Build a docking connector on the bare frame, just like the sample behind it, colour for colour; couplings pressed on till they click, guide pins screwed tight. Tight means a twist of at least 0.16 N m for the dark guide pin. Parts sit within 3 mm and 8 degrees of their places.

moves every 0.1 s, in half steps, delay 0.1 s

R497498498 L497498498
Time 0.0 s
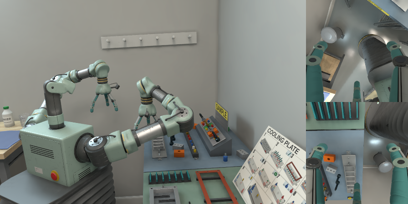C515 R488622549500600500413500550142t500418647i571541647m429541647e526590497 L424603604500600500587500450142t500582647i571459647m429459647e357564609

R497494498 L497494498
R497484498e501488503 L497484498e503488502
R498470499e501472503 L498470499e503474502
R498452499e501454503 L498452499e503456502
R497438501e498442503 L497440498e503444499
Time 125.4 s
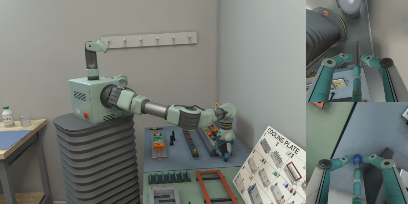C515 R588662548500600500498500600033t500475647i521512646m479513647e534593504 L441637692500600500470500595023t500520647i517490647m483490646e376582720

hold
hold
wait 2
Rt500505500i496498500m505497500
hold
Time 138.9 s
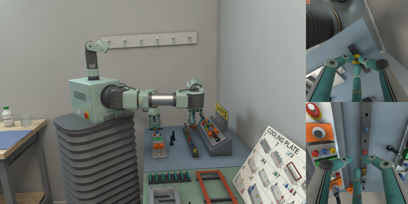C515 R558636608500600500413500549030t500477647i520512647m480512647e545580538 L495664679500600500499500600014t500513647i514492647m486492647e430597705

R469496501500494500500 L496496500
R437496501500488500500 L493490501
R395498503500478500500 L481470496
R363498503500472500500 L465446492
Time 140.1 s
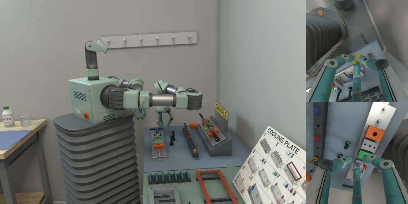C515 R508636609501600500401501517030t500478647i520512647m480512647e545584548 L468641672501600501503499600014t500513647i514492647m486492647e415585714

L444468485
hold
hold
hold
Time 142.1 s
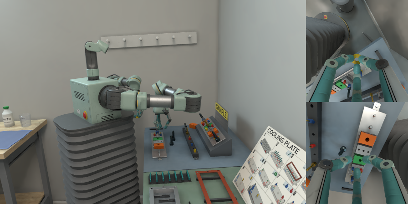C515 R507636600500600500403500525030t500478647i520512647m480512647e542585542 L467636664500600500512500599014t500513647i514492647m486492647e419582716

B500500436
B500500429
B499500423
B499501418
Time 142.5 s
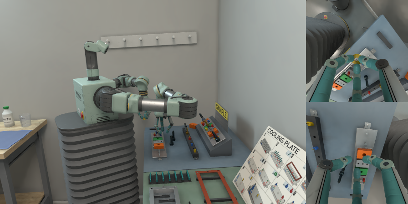C515 R509636582500600500409500542030t500478647i520512647m480512647e534585520 L481636653500600500530500595014t500513647i514492647m486492647e442582713

B499501414
B499500412
B499500411
L498498499 B499500412
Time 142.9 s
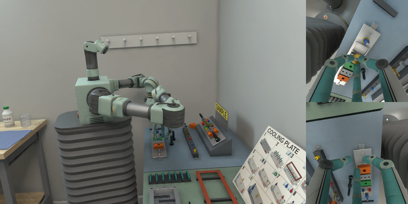C515 R506636559500600500421500562030t500478647i520512647m480512647e516585493 L496636634500600500552500586014t500513647i514492647m486492647e471582702

B499500413
B499500415
B499501419
B500501424
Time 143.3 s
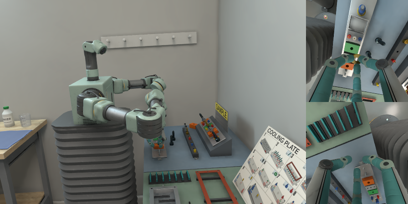C515 R498636537500600500438500579030t500478647i520512647m480512647e491585470 L506636612500600501571500571014t500513647i514492647m486492647e498582684

B500500430
B500500437
B499500445
B499500453
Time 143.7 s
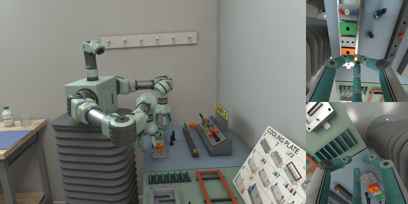C515 R488636521500600500454500589030t500478647i520512647m480512647e468585457 L510636594500600501583500556014t500513647i514492647m486492647e516582665

B499500463
B500500473
B500500483
hold
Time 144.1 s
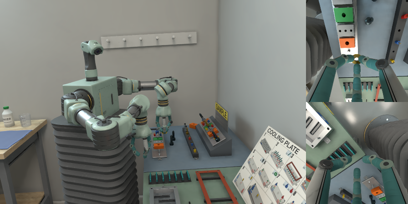C515 R481636514500600500463500593030t500478647i520512647m480512647e453585451 L510636584500600501588500548014t500513647i514492647m486492647e525582653

hold
hold
hold
hold
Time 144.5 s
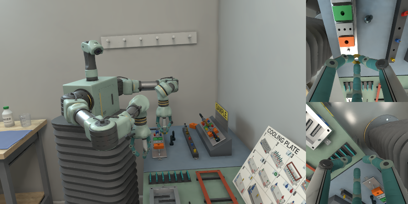C515 R481636514500600500464500593030t500478647i520512647m480512647e452585451 L510636583500600500588500547014t500513647i514492647m486492647e526582651

L496500500
L487516495500498500500
L475538491497496501500
L461566483496494503500
L452586480496494503500
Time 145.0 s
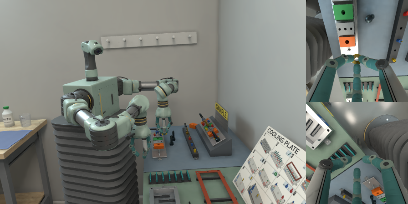C515 R481636514500600500464500593030t500478647i520512647m480512647e452585451 L509638583500600500588500548014t500513647i514492647m486492647e526584650

L452594480496494503500
L457588483
L472564489497496501500
L483540493
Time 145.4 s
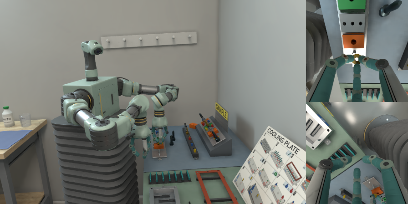C515 R481636514500600500464500593030t500478647i520512647m480512647e452585451 L502651580498600499586502551014t500513647i514492647m486492647e525595647

L494518499
hold
hold
hold
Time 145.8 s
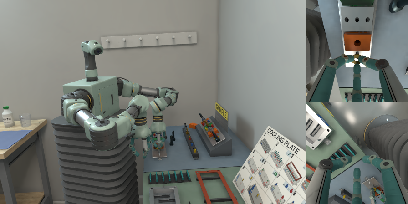C515 R481636514500600500464500593030t500478647i520512647m480512647e452585451 L500657579498600498586503552014t500513647i514492647m486492647e524599646

L497498501
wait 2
L497500501
L500504500
L500508500
L500510500
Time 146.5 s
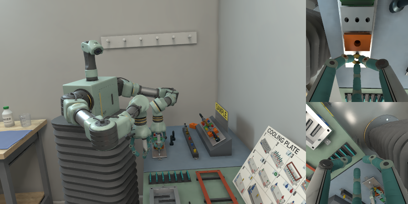C515 R481636514500600500464500593030t500478647i520512647m480512647e452585451 L500657579498600498586503552014t500513647i514492647m486492647e524599646

L499512502
L497514501
L497514501
L497514501
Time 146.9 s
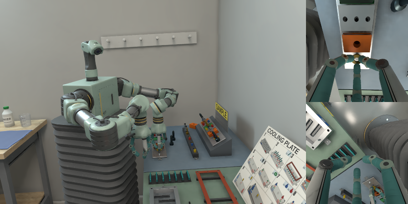C515 R481636514500600500464500593030t500478647i520512647m480512647e452585451 L501659579498600498586503552014t500513647i514492647m486492647e523601646

L497512501
L497512501
L497512501
L497514501
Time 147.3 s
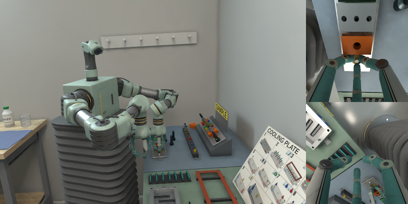C515 R481636514500600500464500593030t500478647i520512647m480512647e452585451 L501661579498600498586503552014t500513647i514492647m486492647e523602646

hold
hold
L497496501
hold
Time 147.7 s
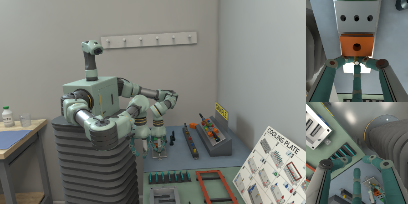C515 R481636514500600500464500593030t500478647i520512647m480512647e452585451 L501663579498600498585503552014t500513647i513491647m486492647e523603646

hold
hold
hold
hold
L499498502
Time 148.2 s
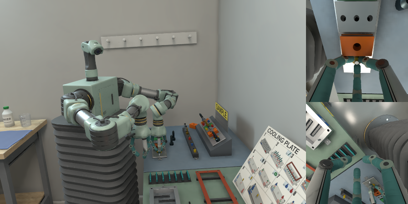C515 R481636514500600500464500593030t500478647i520512647m480512647e452585451 L501663579498600498586503552014t500513647i513491647m486492647e523603646

L499502502
L499504502
hold
hold
hold
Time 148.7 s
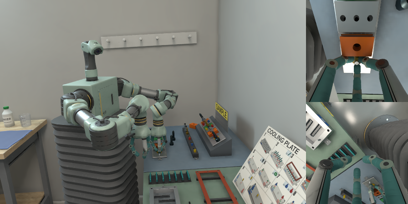C515 R481636514500600500464500593030t500478647i520512647m480512647e452585451 L501663579498600498586503552014t500513647i513491647m486492648e523603647

hold
Lt500492496i489508494m512506494
Lt500497498i494505496m507503496
Lt500504499i501501498m500500498
Lt500507500i504499499m498498499
L499500502m497497500
Li505499501
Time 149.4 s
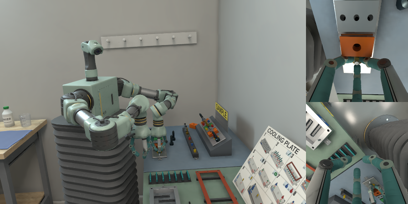C515 R481636514500600500464500593030t500478647i520512647m480512647e452585451 L501663578498600498586503552017t500516646i513491646m485492646e523603646

L499496502t500501500m499499500
L496492503i504500501
L498474503498498499500
L500440504497492501500
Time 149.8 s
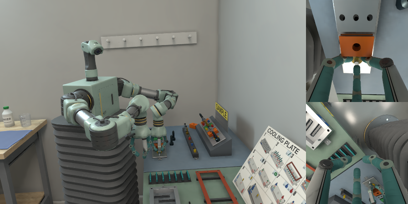C515 R481636514500600500464500593030t500478647i520512647m480512647e452585451 L501663579498600498586503552023t500520647i517490646m483490646e523603646

L507412516496486500500
L516394532496480500500
L532404562496476500500i499500500
L549428592495472502500i498500500
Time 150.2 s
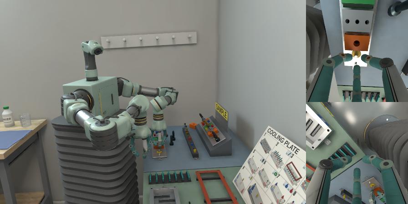C515 R481636514500600500464500593030t500478647i520512647m480512647e452585451 L502653580498600496582503556024t500520647i519490647m483490646e524598649

L567456618495470502500
L576478634493468501500
L582490645494466499500
L582496647494466499500
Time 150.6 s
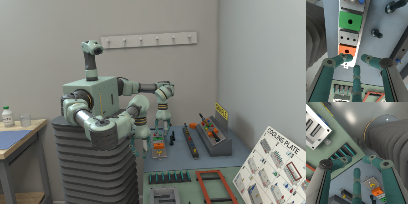C515 R481636514500600500464500593030t500478647i520512647m480512647e452585451 L511644595499600493573506568023t500520647i517490647m483490646e518591669

L582498647494466499500
L581498646494466499500
L581498646495466497500
L581498646495464497500
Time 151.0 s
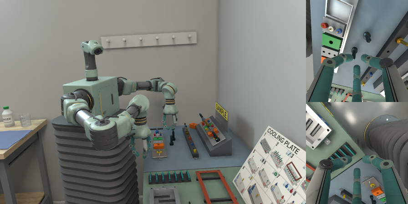C515 R481636514500600500464500593030t500478647i520512647m480512647e452585451 L524644618500599489559509580023t500520647i517490647m483490646e503588691

L582498647495464497500
L583498646495464497500
L583498646495466497500
L587498643496466495500
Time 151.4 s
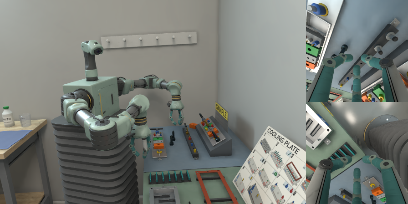C515 R481636514500600500464500593030t500478647i520512647m480512647e452585451 L537644640504599486543511590023t500520647i517490647m483490646e490584703

L594502635496466495500
L604510625496466495500
L616518609496466495500e537510475
L629528589496466495500
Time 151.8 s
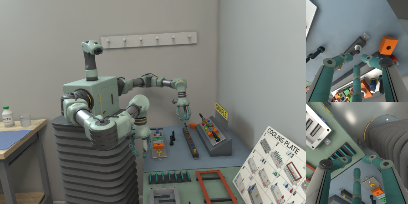C515 R481636514500600500464500593030t500478647i520512647m480512647e452585451 L551645662508598484527513595023t500520647i517490647m483490646e485582706

L637534566497466494500
L640538540497466494500
L628538517498470495500
L607530498500478496500
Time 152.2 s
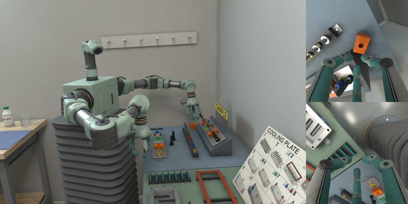C515 R481636514500600500464500593030t500478647i520512647m480512647e452585451 L572650674513598483509516598023t500520647i517490647m483490646e495586699

L577520490
L543510490501494498500
hold
hold
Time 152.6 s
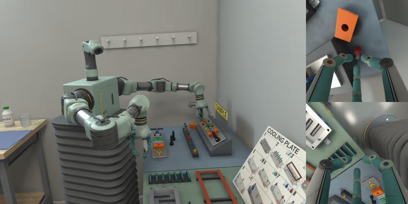C515 R481636514500600500464500593030t500478647i520512647m480512647e452585451 L587654675515598484500516599023t500520647i517490647m483490646e507590686

L499496497
hold
hold
hold
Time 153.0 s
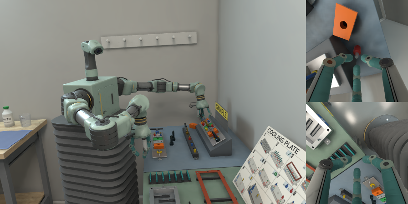C515 R481636514500600500464500593030t500478647i520512647m480512647e452585451 L588655675516597484500516599023t500520647i517490647m483490646e508590685

hold
hold
L495494497
hold
hold
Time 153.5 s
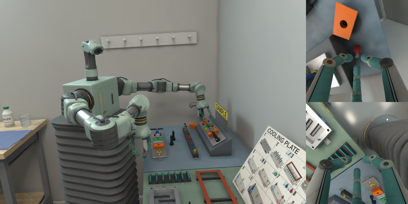C515 R481636514500600500464500593030t500478647i520512647m480512647e452585451 L588655674516597484500516599023t500520647i517490647m483490646e508590685

hold
L495516497t500503500i503498500m497498500
L492536498501498498500t500504500i504498500m496498500
L492554498
L494556499t500502500
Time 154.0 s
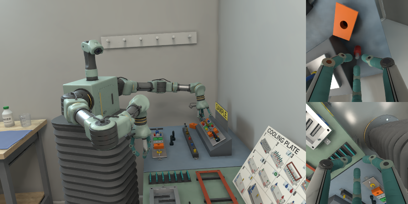C515 R481636514500600500464500593030t500478647i520512647m480512647e452585451 L587656674516597484500516599028t500522647i519489647m481489646e508591685

L497540498
hold
hold
hold
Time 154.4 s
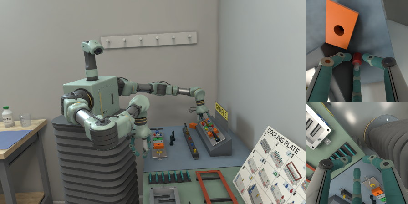C515 R481636514500600500464500593030t500478647i520512647m480512647e452585451 L587664674516597485499516599032t500524647i521488647m480488646e507594684

hold
L496496500t500496500i496502500m503502500
Lt500495500i495503500m504502500
L496496503t500495500m504502500
L497496501t500495500i495503500m504503500
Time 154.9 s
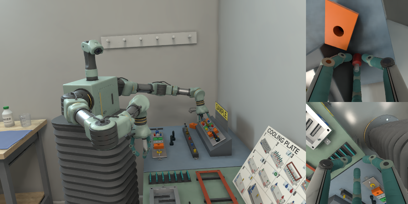C515 R481636514500600500464500593030t500478647i520512647m480512647e452585451 L587664674516597485499516599026t500521647i518490647m482489646e507595684

L497492501t500495500i495503500m504503500
L494484499500504500500t500499500i499500500m504503500
L480464507500516500500t500494497i492505495m507504496
L461440517500532500500t500482490i477514485m521512486
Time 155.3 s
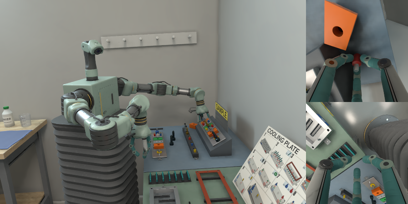C515 R481636514500600500464500593030t500478647i520512647m480512647e452585451 L587664674516597485499516599019t500518647i515491648m485491647e507594684

L427426528500556500500t500477486i472517479m527515480
L396424531500576500500t500478487i473516480m525514482
L369432516500590500500t500479488m524514483
L357442493500598500500t500476486i470518477m527516480
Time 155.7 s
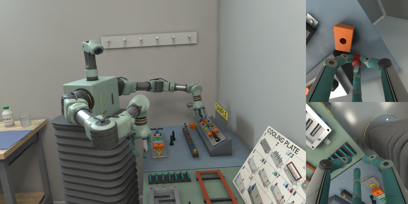C515 R481636514500600500464500593030t500478647i520512647m480512647e452585451 L579655678512597482522515596015t500516646i514492646m487492645e501589693

L360452456500600500500t500474484i467520473m530518476
L367460423499602502500t500471481i465521469m533519472
L383466393499600502500
L396472375499600502500
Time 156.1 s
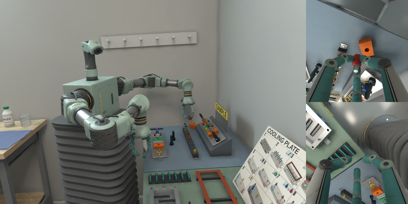C515 R481636514500600500464500593030t500478647i520512647m480512647e451585451 L558647674502598478567515573015t500515646i513492646m487492645e488583704

L409476364499600502500i465522469
L415478358499602502500
L418482355499602502500
L417484354499600502500
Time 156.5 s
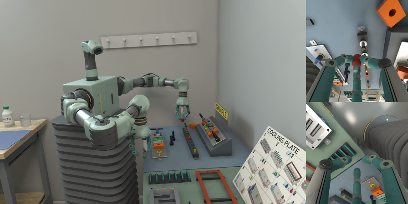C515 R481636514500600500464500593030t500478647i520512647m480512647e452585451 L543643655490598480595515528015t500515645i513492646m487492645e489582704

L419486354500600500500e575510436
L419490354500600500500e582508424
L419492354500600500500e590504409
L418496355500600500500
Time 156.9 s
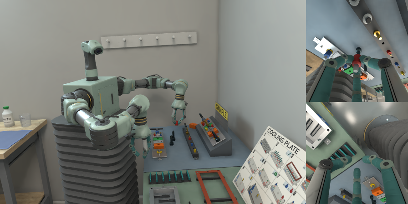C515 R481636514500600500464500593030t500478647i520512647m480512647e452585451 L530642632481598488596515476015t500515645i513492646m487492645e499584696

L417500354500598500500
L417504354500598500500
L418510355500598500500
L418518355500600500500
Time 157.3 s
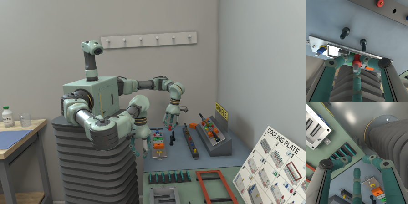C515 R481636514500600500464500593030t500478647i520512647m480512647e452585451 L518642610478598499570515431015t500515645i513492646m487492645e513585679

L418528360500598500500
L423538367500596500500
L435552390500578500500
L454560419500560500500i466523469m532519473
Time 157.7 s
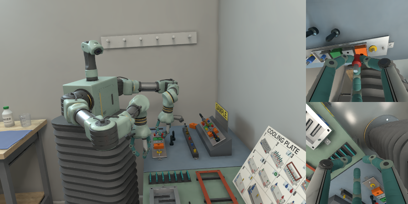C515 R481636514500600500464500593030t500478647i520512647m480512647e452585451 L506646589481597511525516405015t500515645i513492646m487492645e525586652

L471552454499534502500
L484536480497518501500
hold
hold
